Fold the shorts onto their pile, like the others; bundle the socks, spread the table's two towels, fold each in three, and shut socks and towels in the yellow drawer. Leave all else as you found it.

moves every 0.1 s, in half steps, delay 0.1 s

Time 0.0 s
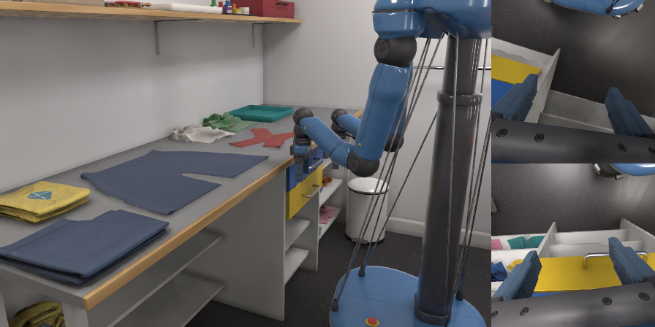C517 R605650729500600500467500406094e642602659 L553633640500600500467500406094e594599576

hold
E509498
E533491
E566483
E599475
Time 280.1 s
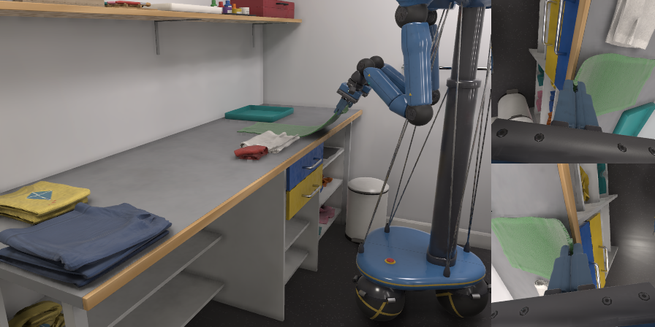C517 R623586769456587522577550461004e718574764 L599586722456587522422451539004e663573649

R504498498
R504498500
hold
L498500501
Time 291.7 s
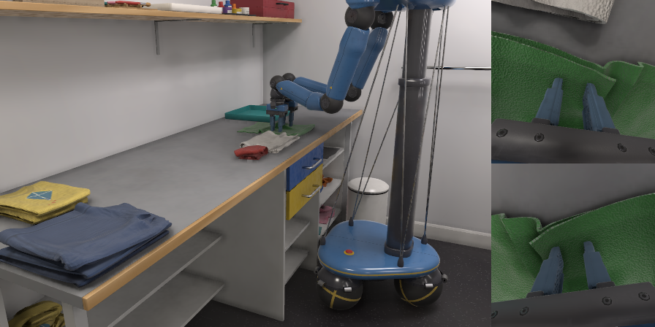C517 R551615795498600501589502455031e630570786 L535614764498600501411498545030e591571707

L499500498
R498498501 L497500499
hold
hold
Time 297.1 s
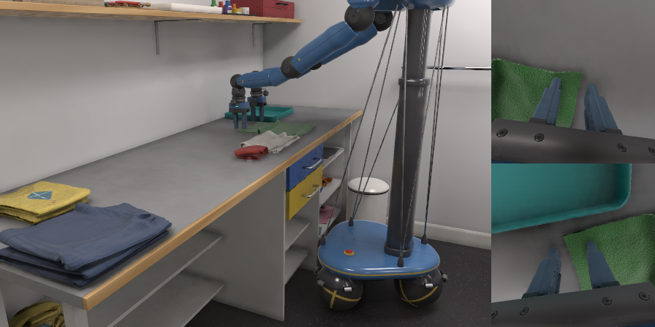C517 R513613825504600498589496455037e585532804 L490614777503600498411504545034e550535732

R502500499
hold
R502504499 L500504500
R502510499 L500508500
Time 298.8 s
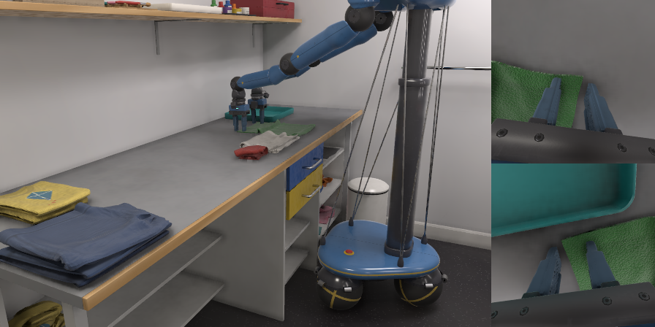C517 R514617824504600498589496455037e583528805 L490616777503600498411504545034e549531733

R504504498e482464504 L502506499500498496500e473442518
Re488476504 Le478450515
L502504499500500500503
L502504499500500500503
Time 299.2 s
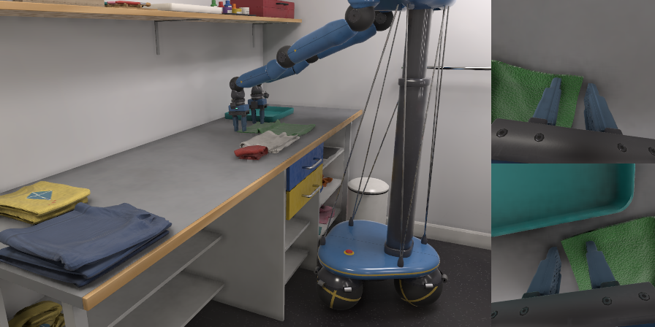C517 R514617824504600497589495455037e580523806 L490617777505600498410506544034e545523736

L502504499500500500503
L502504499500500500503
hold
hold
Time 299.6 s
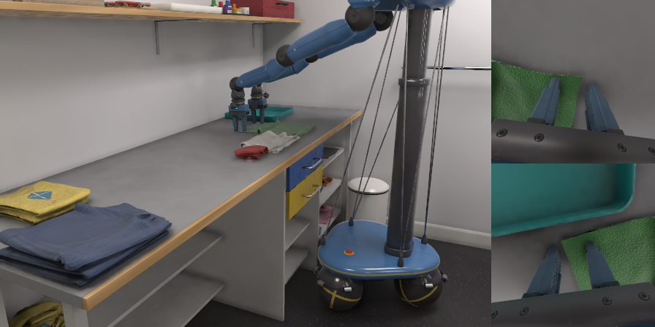C517 R514617824504600497589495455037e580523806 L490617777505600498410506544037e545523736

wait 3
Re494488501 Le497494504
Re488476504 Le492482506
Re488476504 Le490480507
Re488482504 Le492482506
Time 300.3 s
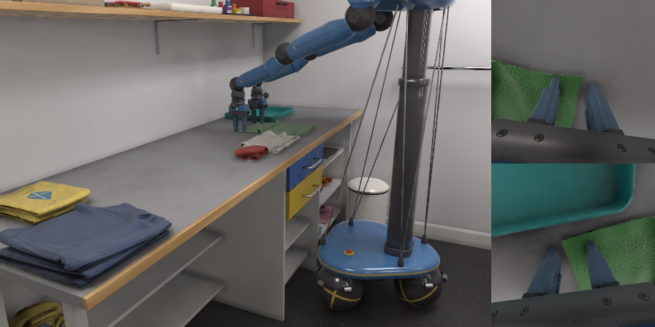C517 R514617824504600498589495455037e578519806 L490617777505600498410505544037e543519737

Re490488503 L500504500e496490504
Re496498500 Le497500504
Re500504500 Le499504503
R500504500e498506501 Le498504501
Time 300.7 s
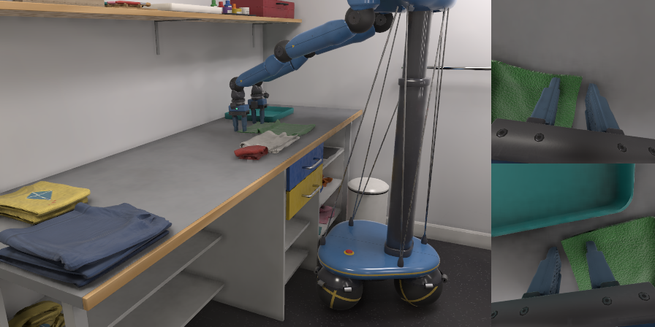C517 R514617824504600497589495455037e577517807 L490617777505600498410506544037e542518737

Re498504501
hold
hold
R501506502501498497500 L498508501497502499500
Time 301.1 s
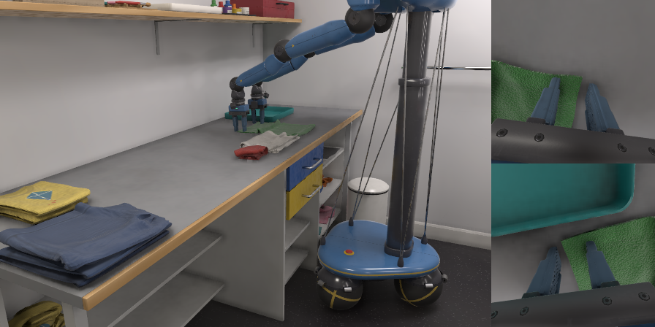C517 R514617824505600497589495455037e577517807 L490617777505600498410506544037e542517738

R501508502501498497492e523560493 L502510499497502499492e531586481
R504508500499500498500e522552496 L505510497497500499500e513540491
R509508500498500496485e516538497 L507512496498500496485e497488504
R511510499498500496500e508518498 L509510496e496494502
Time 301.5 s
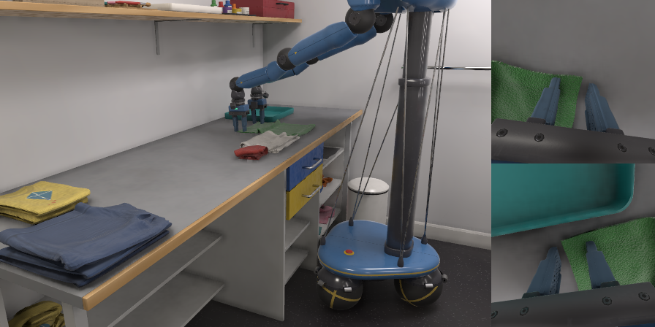C517 R514617824507600497589493456037e581527805 L491617777507600497411507545031e545524736

R510510497498500496478e502504499 L509510496498500496484e510526493
R507510496e510520497 L506512495e521546488
R505510497500500500492e522542494 L506512495498500501492e523554484
R508508498e525544492 L510510493497500499492e524548486
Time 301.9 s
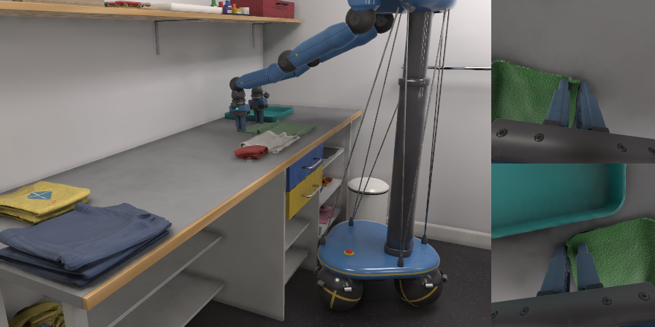C517 R516617823508600496589491456007e583531805 L492617776508600496411509545008e548532734

R506510499 L507510496
R506510499502500499495 L505512497
hold
R503510501500500500500
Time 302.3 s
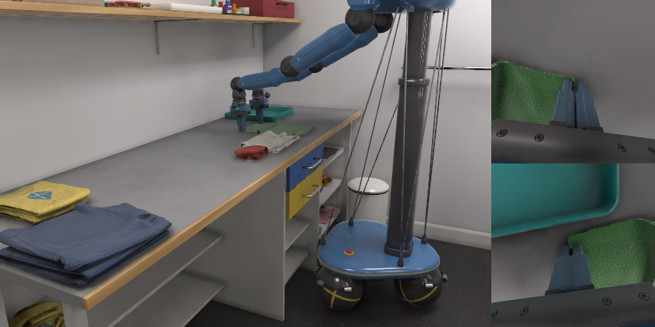C517 R517617823508600497589492456003e586536804 L493617776507600496411508544006e549535733

hold
hold
hold
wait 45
R503496501502500504500 L504498496502500504500
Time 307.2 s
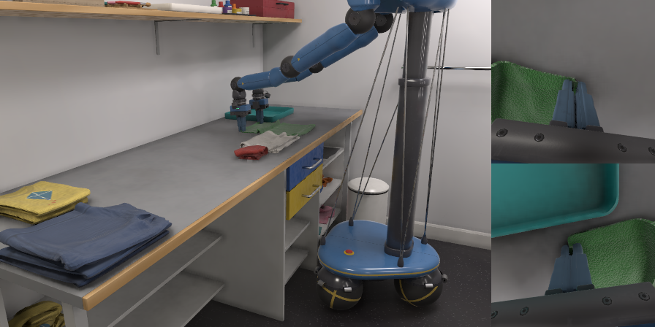C517 R517617823507600496589492456003e586536804 L493617776507600496411508544006e549535733

R504482503504500507500 L506482495504502507500
R504460503506500513500 L504460496506502513500
R504440500510500515500 L503442496509500518500
R507436496511500517500 L506436495509500518495
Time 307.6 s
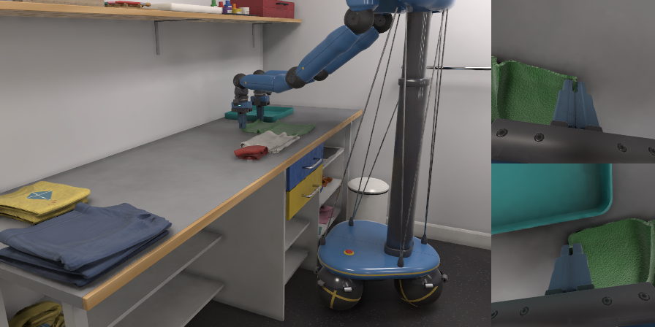C517 R517609823499600501590501456003e595548801 L493609776498600501411498545005e558549727

R506436495509500518500 L509436496509500518500
R510438493509500518500 L511438495509500518500
R514440493510500520500 L512442492509500518500
R520444490510500520500 L519442488509500518500
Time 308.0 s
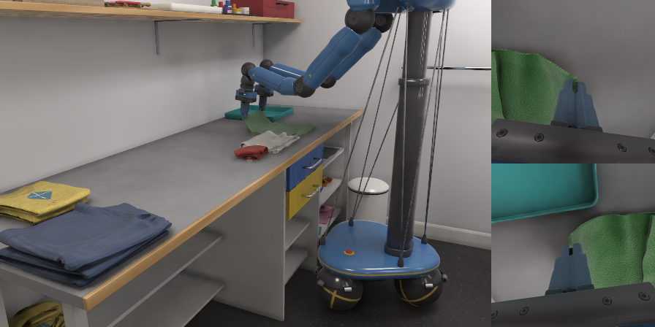C517 R519595822485599508588517456003e603557797 L495595774485599508412483545003e566557722

R525446488510500520500 L525444488510500520500
R531450485510500520500 L531450485508500521500
R536454482510500520500 L536456482510500520500
R539460481509500518500 L541462480510500520500
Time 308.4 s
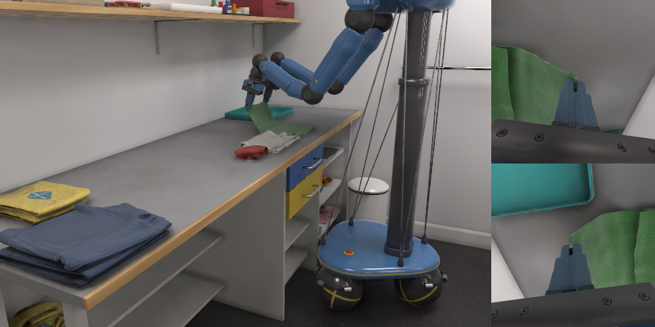C517 R526584819470594515584533458003e613564793 L502584771470594515416467543003e575564717

R541468480509500518500 L540466478509500518500
R535476481507500514500 L534476483507500514500
R527486487504500509500 L525486488504500509500
R513494494503500505500 L514494493
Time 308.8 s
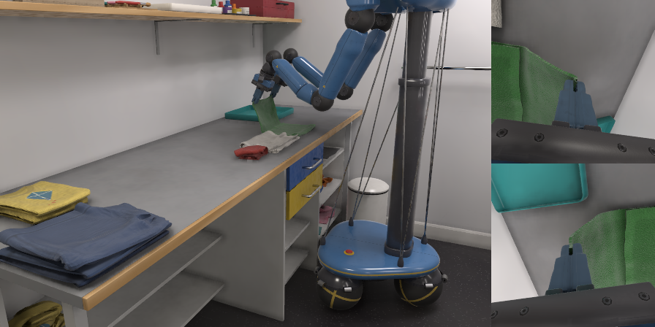C517 R534578815460590520580544460003e622569790 L510578767460589520420455541003e583570711

hold
hold
L498500501501500502500
hold
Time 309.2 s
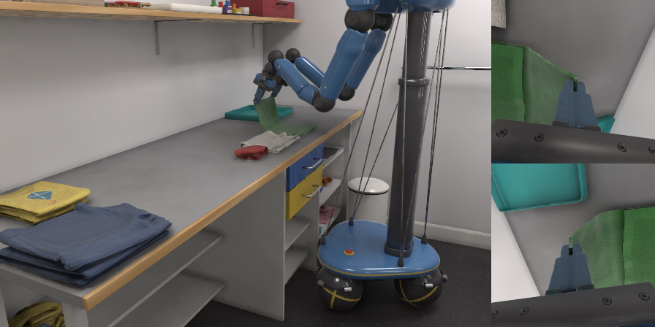C517 R534578814460589520580545461003e623570790 L510578767460589520420455541003e584570711

hold
hold
hold
hold
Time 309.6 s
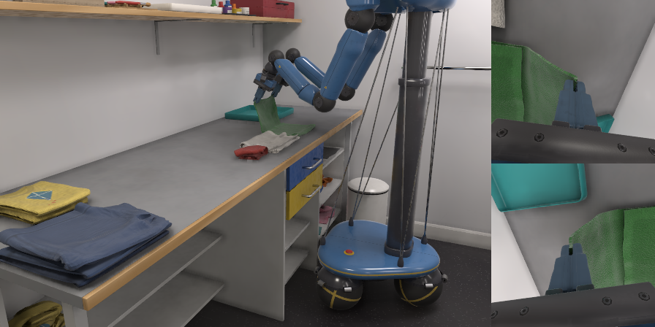C517 R534578814460589520580545461003e623570790 L510578767459589520421455540003e584570711

hold
hold
hold
R514500493501500502500 L514500493501500502500
R529500486503500505500 L528500484503500505500
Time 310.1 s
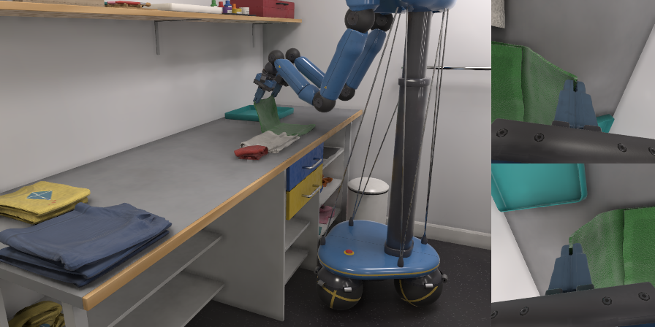C517 R535578814459589520580546461003e624570789 L511578766459589520421454540003e585571710

R547498477504500509500 L544500476504500509500
R560498473505500511500 L558498469505500511500
R564502471505500511500 L564500466505500511500
R563506469504500509500 L562506467504500509500
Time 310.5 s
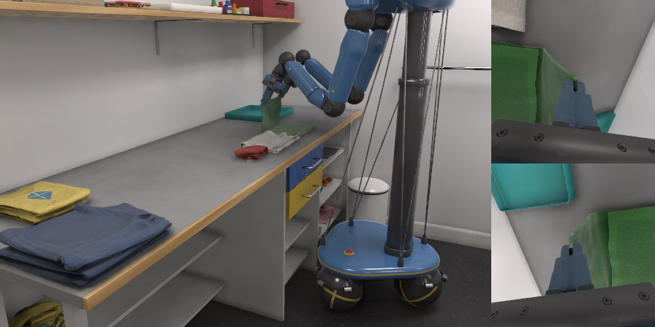C517 R547578808453585523576553462003e639575786 L523578760453585524424447539003e596575701

R559516471503500505500 L558518469
R556528473 L555528471502500504500
R554538473501500502500 L553536472
R552542474 L551542473
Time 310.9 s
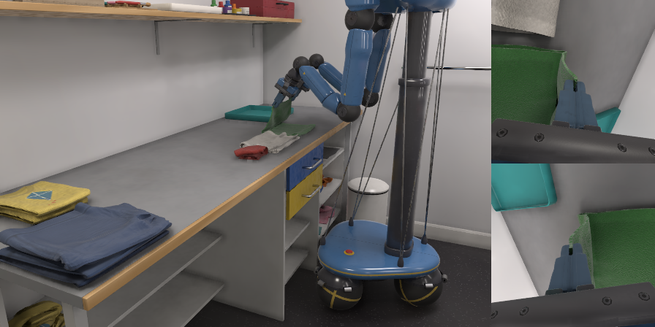C517 R559584802450583525575555463003e656578783 L535584753450583525426444538003e610578688

R550546475498500496500 L550548475498498496500
R547550477496500491500 L547552477496498491500
R543556479495500489500 L542556477495500489500
R539560481494500487500 L539560479494500487500
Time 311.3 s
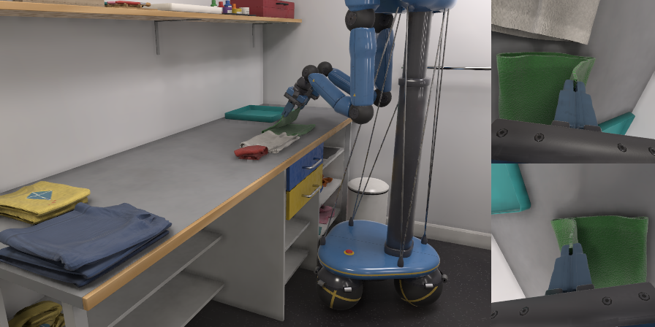C517 R570595796454586523577551462003e669577783 L545595748455586523423449539003e618577678

R536564482491500482500 L537564480491500482500
R534564483489500478500 L533564481488500479500
R526554489492500479500 L524552486490500480500
R517540494494500483500 L516538492492500484500
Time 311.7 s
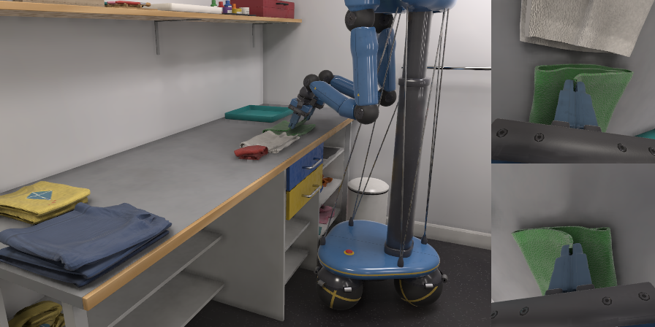C517 R577609793467593517583537459003e673577783 L553609744467593516417463542003e620576675

R509520496496500491500 L507520496
R504504498498500496500 L501506497498500496500
hold
hold
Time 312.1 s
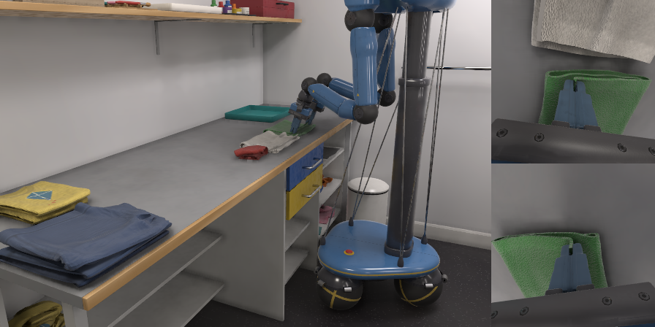C517 R578611792471595515585533458003e672577783 L553611744471595515416467543003e620576676

hold
R502500499498500496510 L502498499496500497510
R504500498496500493516 L505498497495500494516
R506498499496500491500 L507498496496500491500
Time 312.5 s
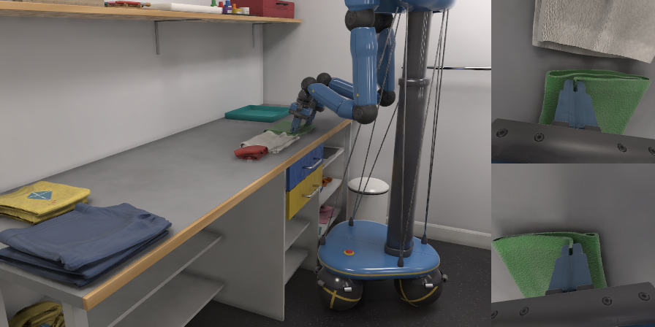C517 R578611792473595513586530458003e671577782 L554611743473595513415470543005e619577677

R509498496495500489529 L509498496495500489526
R512500492495500489500 L511500495495500489500
R514502493496500491509 L513502494496500491503
R518502491497500495500 L520502490497500495500
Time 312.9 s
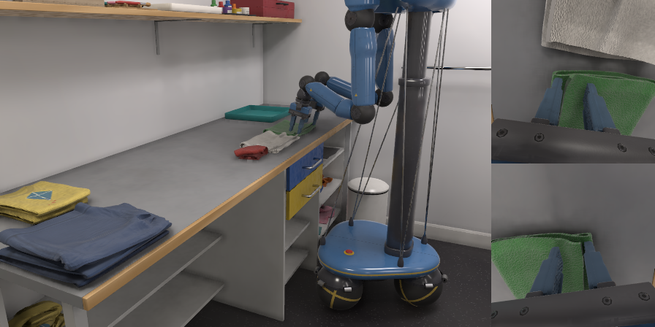C517 R581611791480597510587522457034e669577782 L556611742480598509413478544034e618577678

R525500488498500496500 L527502487
R531500485500500500500 L531500485
R531498485 L531498485501500502500
R529496486503500505500 L529496486503500505500
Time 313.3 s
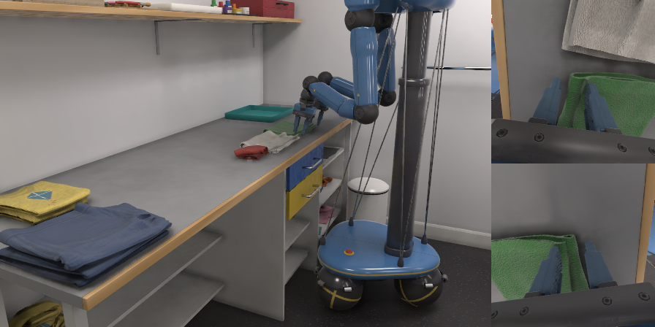C517 R587611788481598510588521457034e675576783 L562611739480598509413478544034e621576673

R527492487504500507500 L527492487504500507500
R524484490505500511500 L522482489504500509500
R518476491506500513503 L516474492506500513503
R511470495506500513500 L511470495507500514500
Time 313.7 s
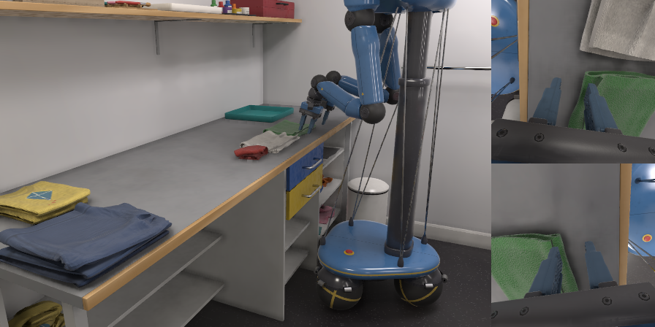C517 R592608785473595514586530458034e684574785 L567608737473595513415470543034e625574665

R507466496506500513505 L509468496506500513505
R504464498506500513500 L505466497506500513500
R502466499506500513500 L502466499506500513500
R500474500505500511500 L500472500505500511500
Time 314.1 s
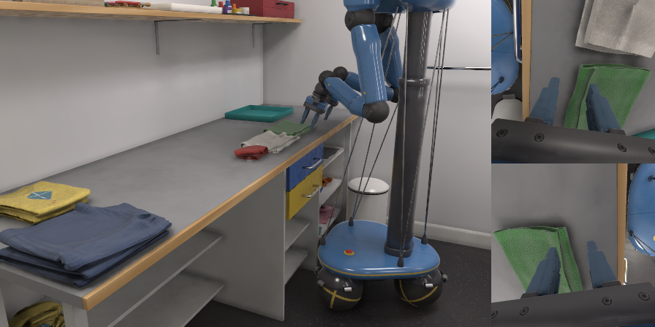C517 R593600785464592518582540460039e688573788 L569600736464592517418460541039e626572659

R500480500504500507500 L498480501504500507500
R500490500502500504500
L500498500
R498500501
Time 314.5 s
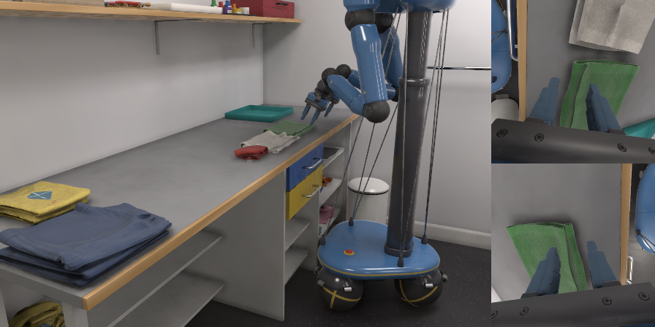C517 R593598785461590520581544460039e689572789 L568598736461590519420457541039e625572658

hold
hold
hold
B497500500
B490502500
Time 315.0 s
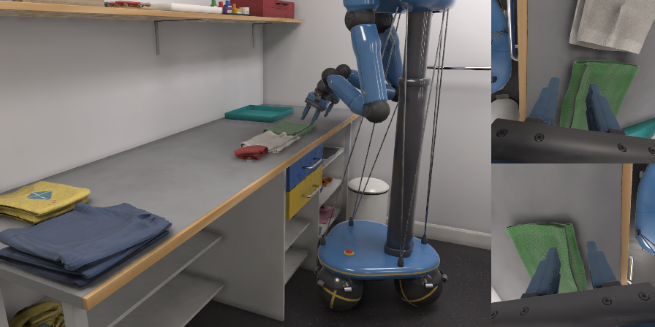C517 R593598785461590520581544460039e689572789 L569598736461590519420457541039e626572658

B479504500
B467506499
L506496495 B457507499
B449508499
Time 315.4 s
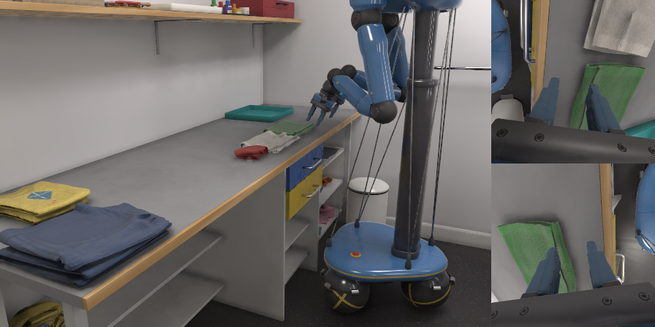C517 R603598777461590519581543460039e700572781 L579598728461590519420457541039e636572650

B443509500
B439511499
B437511499
B436511499
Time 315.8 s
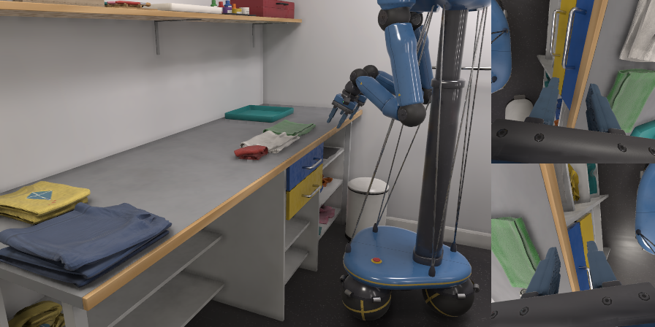C517 R626598761461590520581544460039e722572765 L601598713461590519420457541039e658572634

B438510499
B442510499
B447509499
B455508499
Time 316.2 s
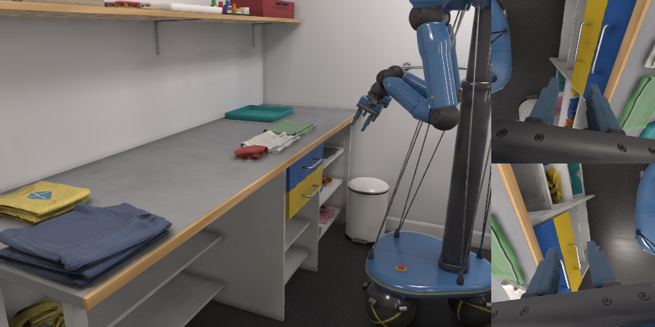C517 R648597745461590520580544460039e744572749 L623598697461590519420456541039e679572618

B464506500
B474504500
B485503500
hold
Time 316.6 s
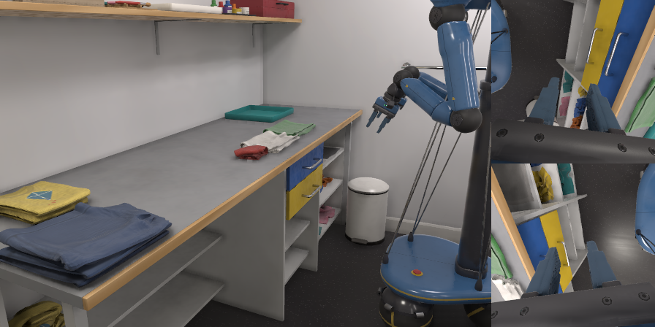C517 R658597738461590520580544460039e754572741 L633598689461590519420456541039e689572611

hold
hold
hold
R504498498
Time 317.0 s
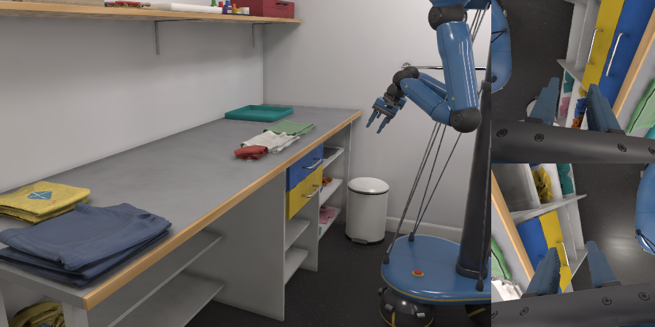C517 R656598738461590520581543460039e753572741 L632598690461590519420457541039e689572611

hold
hold
hold
hold
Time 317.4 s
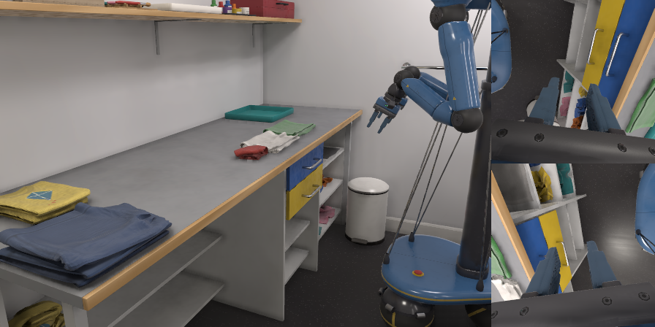C517 R657598738461590520580544460039e753572741 L633598689461590519420457541039e689572611

hold
R500502500 L500502500
R502510499e500512500 L502510499e500512500
R502526499e500528500 L502526499e500528500
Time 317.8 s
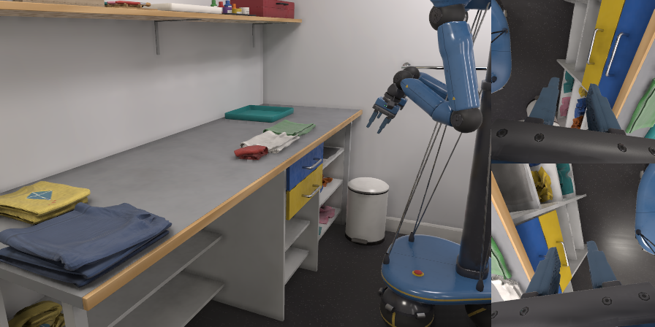C517 R657599738461590520580544460039e754573741 L632599689461590519420457541039e689573611

R500540500e500540500 L500540500e500540500
R498550501e503542501 L498550501e501542497
R500552500e504540500 L500552500e503540496
R500544500e502540499 L500544500e502540499
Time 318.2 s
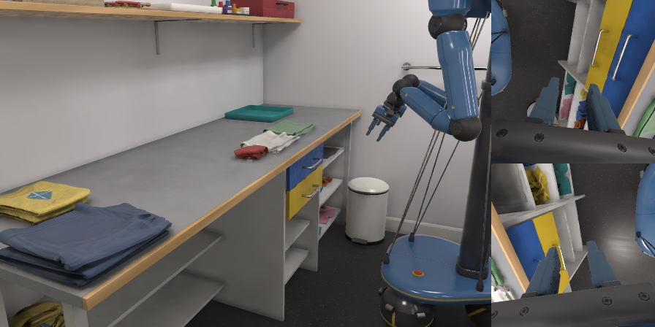C517 R657609738461590520580544460039e754582741 L632609689461590519420457541039e689581610

R500538500e500540500 L500538500e500540500
R500538500e500540500 L500538500e500540500
R500538500e500540500 L500538500e500540500
R500534500e497542499 L500534500e498540501
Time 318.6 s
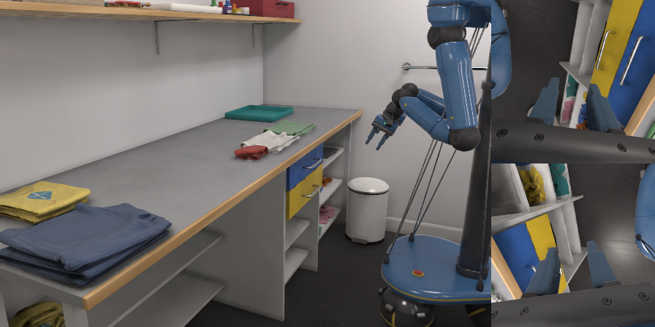C517 R657617738461590520580544460039e754589741 L632617689461590519420457541039e689588610

R500522500e495538498 L500522500e497538504
hold
hold
hold
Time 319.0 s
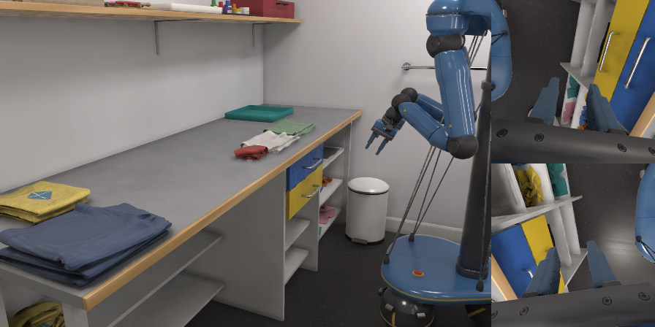C517 R657621738461590520580544460039e753596741 L632621689461590519420457541039e689595611

hold
R500500500
L495504503501500502500
L481514507502500504500
L464528513504500507500
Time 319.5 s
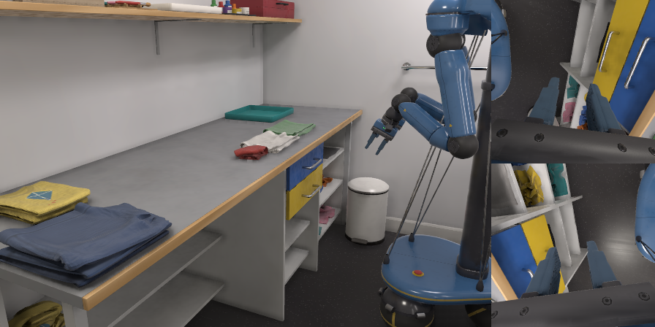C517 R657621738461590520580544460039e753596741 L631622690460590520420456541039e689595611

L445544521506500513500
L434552524507498514497
L430556526507498514500
L432558525508500516500
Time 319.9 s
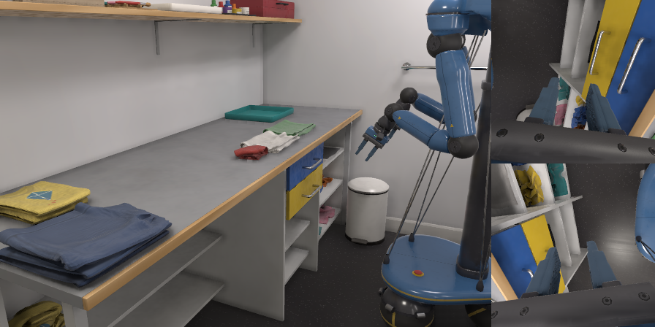C517 R657621738461590520580544460039e753596741 L619632695453585523424447538039e690596616

L435558526510500515500
L437560525509500513500
L437562522505500511500
L437564522504500509500
